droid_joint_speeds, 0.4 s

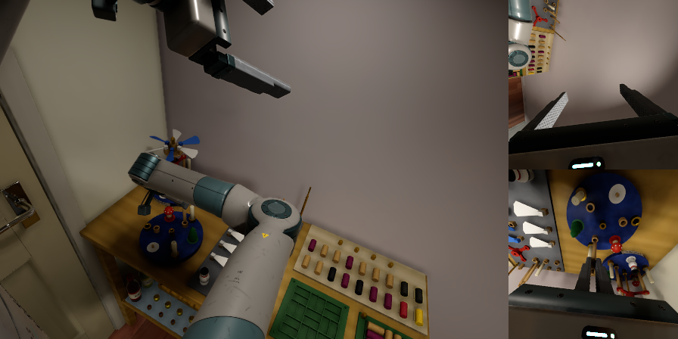R joints 79 -11 -96 91 -129 87 -87, 561 232 937, 46 10 -88, -19 98 1, 11. L joints 135 18 -76 117 77 -94 46, 518 -38 1504, 87 -20 -44, 46 65 61, 128. Torso joints 762. Base. Camera 163 -259 1610, 66 40 -63, 60 -79 12

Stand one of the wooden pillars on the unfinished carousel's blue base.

[-0.02, -0.01, -0.03, 0.00, -0.01, 0.00, 0.01, 1.00, 0.00, 0.00, 0.00, 0.00, 0.00, 0.00, 0.00, 0.00, 0.000, 0.000, 0.000, 0.000]
